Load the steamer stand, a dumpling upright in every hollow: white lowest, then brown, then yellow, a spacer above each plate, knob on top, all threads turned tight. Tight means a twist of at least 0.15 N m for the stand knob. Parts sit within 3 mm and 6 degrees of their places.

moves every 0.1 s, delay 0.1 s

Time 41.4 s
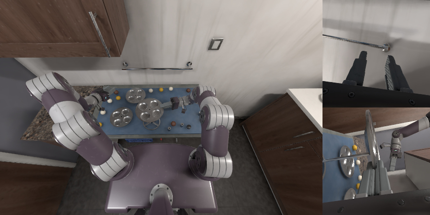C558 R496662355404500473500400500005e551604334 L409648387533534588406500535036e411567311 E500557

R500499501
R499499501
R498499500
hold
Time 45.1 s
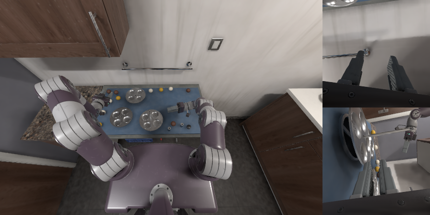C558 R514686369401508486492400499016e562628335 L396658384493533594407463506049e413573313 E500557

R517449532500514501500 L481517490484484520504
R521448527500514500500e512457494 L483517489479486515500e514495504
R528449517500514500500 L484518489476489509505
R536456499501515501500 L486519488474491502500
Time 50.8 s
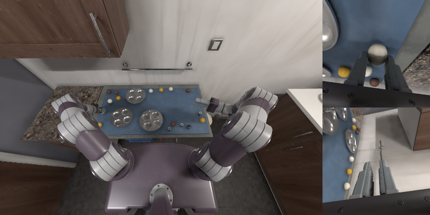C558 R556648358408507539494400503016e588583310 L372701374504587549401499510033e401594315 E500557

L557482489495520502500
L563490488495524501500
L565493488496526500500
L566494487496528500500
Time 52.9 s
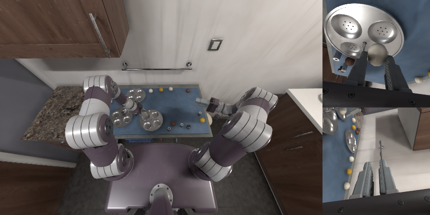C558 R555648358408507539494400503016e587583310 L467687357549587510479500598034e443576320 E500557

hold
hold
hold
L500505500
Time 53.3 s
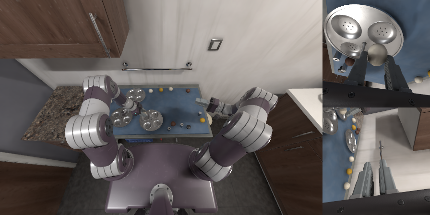C558 R555648358408507539494400503016e587583310 L466687357549587510479500598034e443576320 E500557

L501512501
L502517502
L502520503
L501520502
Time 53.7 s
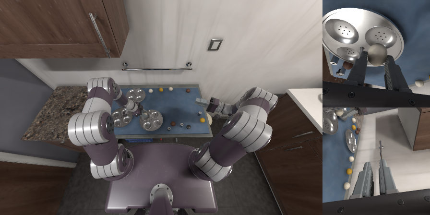C558 R555648358408507539494400503016e587583310 L467695358549587510479501598034e443582323 E500557

L500517500
L499512500
L499507499
L500504499
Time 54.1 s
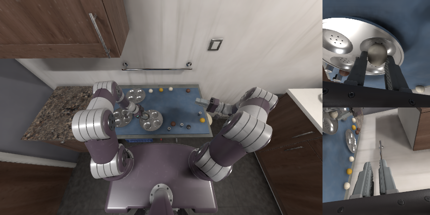C558 R555648358408507539494400503016e587583310 L467701359549587510479500598034e443588324 E500557

L500501499500500500516
hold
hold
hold
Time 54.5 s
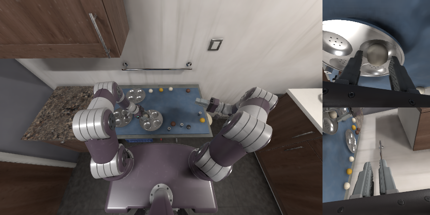C558 R555648358408507539494400503016e587583310 L467701359549587510479501598050e443588325 E500557

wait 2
L497487499
L493475499500499501500
L482468501499494502500
L469468505497487503503
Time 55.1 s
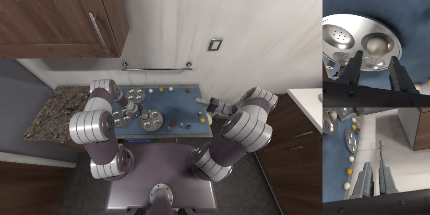C558 R555648358408507539494400503016e587583309 L463692359547587512475500597050e441580321 E500557

L455480514494479505500
L445494523493472507506
L440503528494466508500
L439506530495461508500
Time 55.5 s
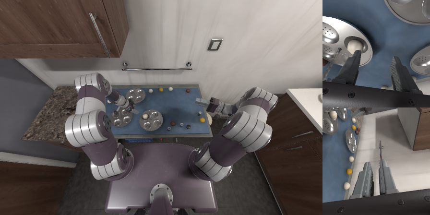C558 R555648358408507539494400503016e587583310 L441688368532593520439505579056e433576322 E500557

L440506529498459508500
L440505529500457507500
L440505529503457505500
L440505529506457504500
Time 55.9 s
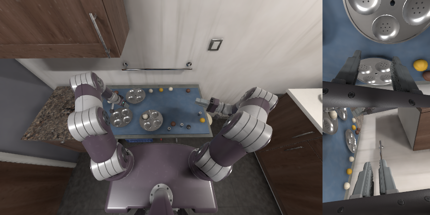C558 R555648358408507539494400503016e587583310 L415691381508595531404499527056e426579326 E500557

L440505529508459503500
L441504529510463502500
L445504527510469501500
L451503525510475501500
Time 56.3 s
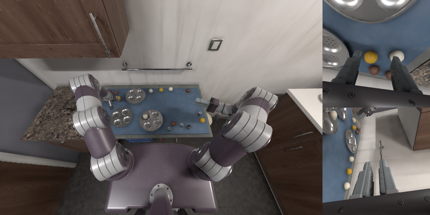C558 R555648358408507539494400503016e587583309 L390693393486590541404497472056e418587331 E500557

L461502519508482501500
L472501513505489500500
L485500506503494501500
L495500501
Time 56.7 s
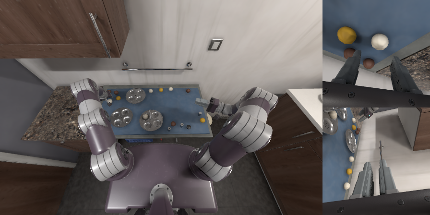C558 R556648358408507539494400503016e588583309 L378694399477587544411500455056e414593332 E500557

hold
L500499499
hold
L499500499500500500497
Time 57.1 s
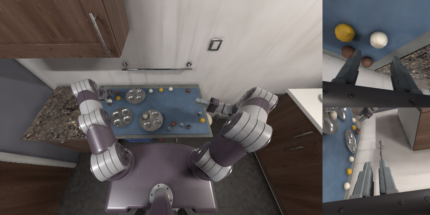C558 R555648358408507539494400503016e587583309 L377694400477587544411499454056e414594332 E500557

L498506500500500499496
L497512502
L495517505500500500497
L495521507
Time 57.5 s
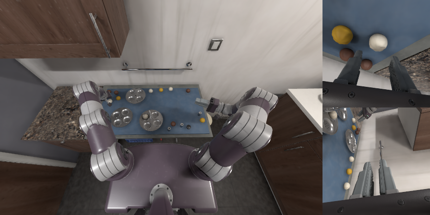C558 R555648358408507539494400503016e587583309 L376699401477587544411500454049e413600333 E500557

L495521507501500500500
L496518506501501500497
L497513504
L498507503
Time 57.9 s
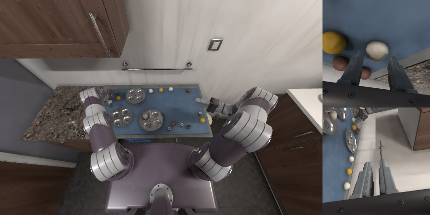C558 R556648358408507539494400503016e587583309 L374708404478587544411500455046e413611334 E500557

L499503501
L500501500
hold
hold
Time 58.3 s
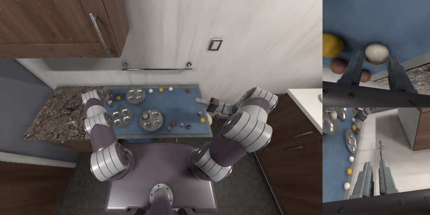C558 R555648358408507539494400503016e587583309 L374709405478587544411500455046e413613334 E500557

L500498499500500500497
L500499499500500500496
hold
L500499499501500500497
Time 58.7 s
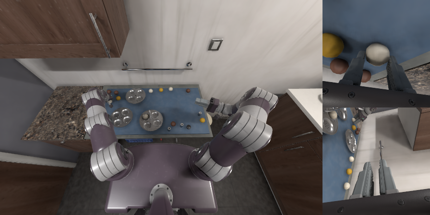C558 R555648358408507539494400503016e587583309 L374709405478587544411500455043e413613334 E500557

hold
hold
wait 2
L500499499500500500497
L500499499500500500496
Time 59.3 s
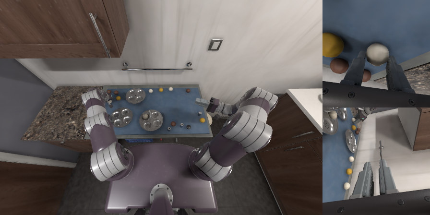C558 R555648358408507539494400503016e587583309 L374709405478586545411500455040e412613334 E500557

L500499499500500500509
L500499499500500500497
L500499499500500500509
hold
L500499499500500500497
hold
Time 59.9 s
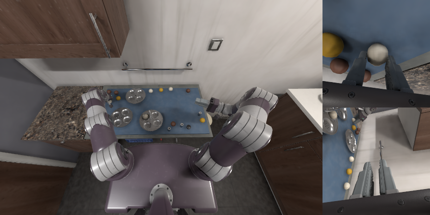C558 R555648358408507539494400503016e587583309 L374709405478587545411500455036e412613334 E500557

hold
L500499499500500500496
L500499499500500500509
L500499498500500500497
L500499498500500500496
L500499499500500500509
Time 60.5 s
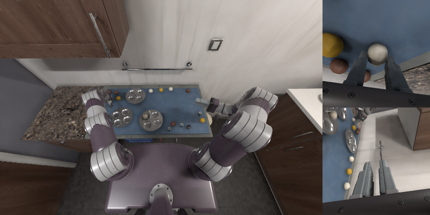C558 R555648358408507539494400503016e587583309 L374709405478587544411500455034e412613334 E500557

L501499499500500500497
L501495499
L500484499501500500509
L502472496
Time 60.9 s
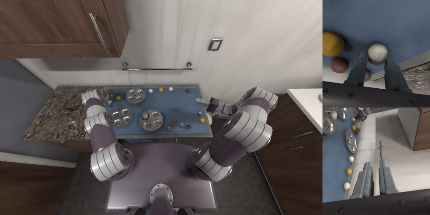C558 R556648358408507539494400503016e588583309 L374706405478586545411500455034e413610334 E500557

L507461489500500500509
L512453482499499499500
L517450475500495497500
L521451470500492496500
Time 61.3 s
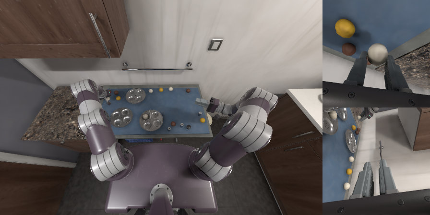C558 R555648358408507539494400503016e587583309 L380685397477586545413503450035e415587331 E500557

L525453468500492495500
L527454469500493495500
L532456471499495496500
L538460474499498497500
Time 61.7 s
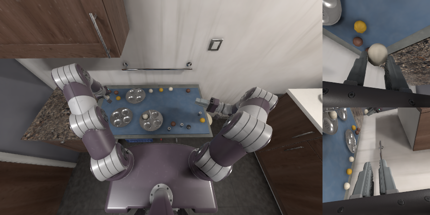C558 R555648358408507539494400503016e587583310 L391667386478587544418508443034e424563321 E500557

L546466479498500498500
L553473486498502498500
L559480490498504499500
L562487493499506500500
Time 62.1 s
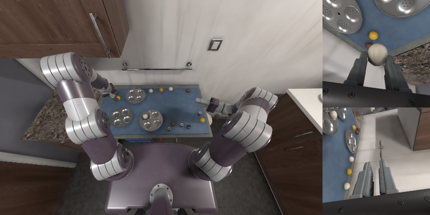C558 R555648358408507539494400503016e587583310 L416654379481589543416508446034e437551312 E500557

L563494495499507500500
L563498495499508499500
L563502495500509499500
L562506493500509499500
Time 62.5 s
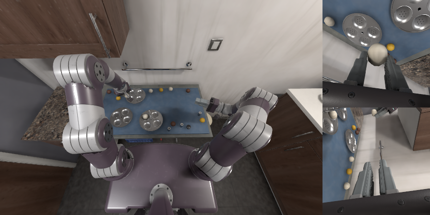C558 R555648358408507539494400503016e587583310 L440653378485589544411507455034e450550307 E500557

L561509489499506498500
L559512485498503497500
L557515481498499496500
L555518477497496496500
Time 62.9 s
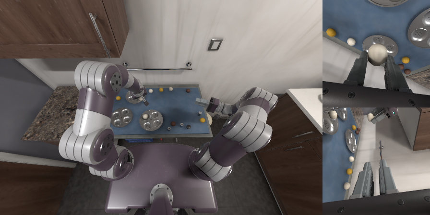C558 R555648358408507539494400503016e587583310 L466658373490590543410509458035e461553304 E500557

L552520472496495497500
L549520469496494497500
L547521466497494498500
L542523464497493500500
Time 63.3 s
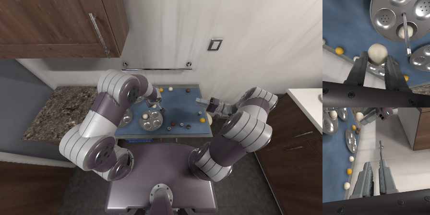C558 R555648358408507539494400503016e587583310 L488667361489592538414510450034e473559301 E500557

L532528462498488503500
L517532465500483505500
L493532475501477507500
L476528485502475508500
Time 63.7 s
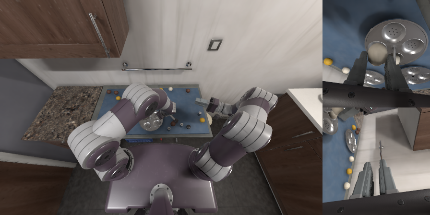C558 R555648358408507539494400503016e586583310 L495680347473591532429504430034e485570300 E500557

L474522491502480508500
L480515494502487507500
L490506496
L497500497501499501500
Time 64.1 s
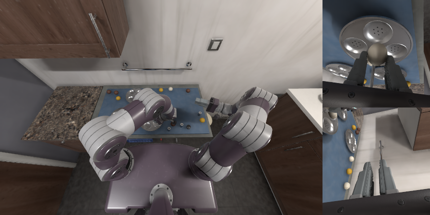C558 R555648358408507539494400503016e587583310 L487688344458587527445500416034e488578302 E500557

L499499498
hold
hold
hold
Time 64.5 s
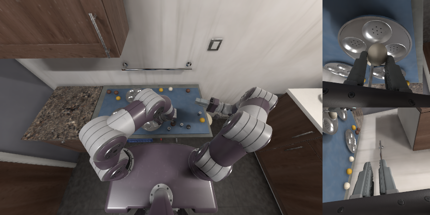C558 R555648358408507539494400503016e587583310 L487688344458586527446500416034e488578303 E500557

L499500500
hold
hold
L498507501
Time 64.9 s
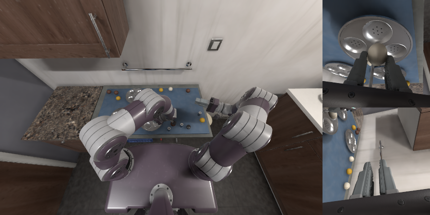C558 R555648358408507539494400503016e587583310 L487688344458586527445500416034e488578303 E500557

L498516503
R499499499 L498523503
L498525502
L498520501
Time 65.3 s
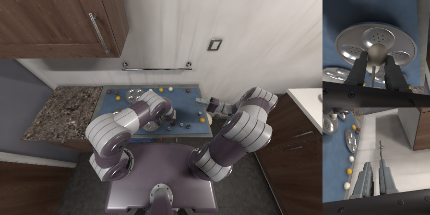C558 R555648358408507539494400503016e587583310 L487697346457586527446499416034e490586306 E500557

L499512499
L499506498
L499502499500500500515
hold
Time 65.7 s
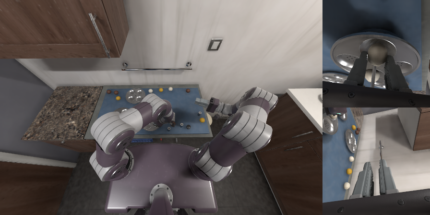C558 R555648358408507539494400503016e587583310 L487701346458586527446500416035e491589307 E500557

hold
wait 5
L499499498
hold
hold
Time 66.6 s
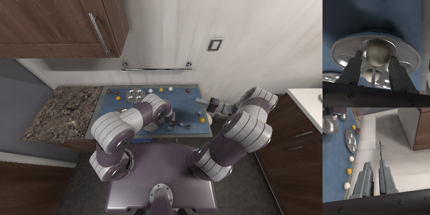C558 R555648358408507539494400503016e587583310 L487701346458586527446500416050e491589307 E500557

hold
L500487498
L503475498
L508468504500503499500
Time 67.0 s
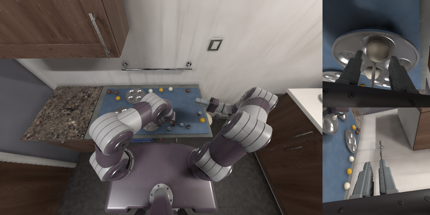C558 R555648358408507539494400503016e587583310 L487696346458586527446500416050e490585305 E500557

L512468514501506499503
L511480533502509500500
L507495552503512500503
L504504562503515501500
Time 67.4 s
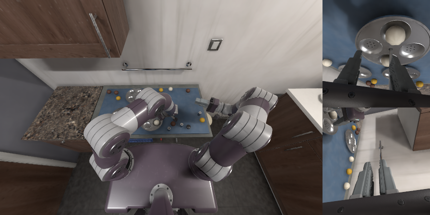C558 R555648358408507539494400503016e587583310 L492687360462586535435502424056e488581309 E500557

L502507563504517501500
L498507562506519501500
L493506560507519502500
L486506558507519503500
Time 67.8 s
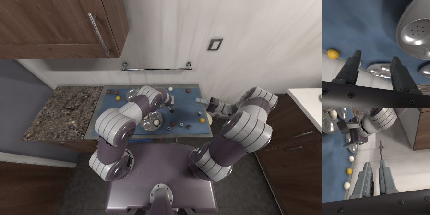C558 R555648358408507539494400503016e587583309 L491691387471582549417504444056e485591319 E500557

L480506557507519503503
L475506557508517503500
L473506554508515504500
L473505548506513504500
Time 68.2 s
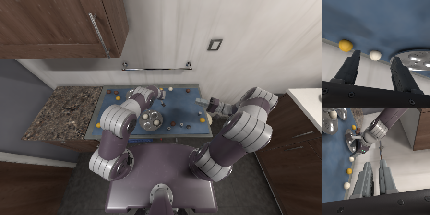C558 R555648358408507539494400503016e587583309 L480694415481575564405501469059e476602328 E500557

L475504542505510503500
L480503533505507502500
L485502524504505501500
L492501513
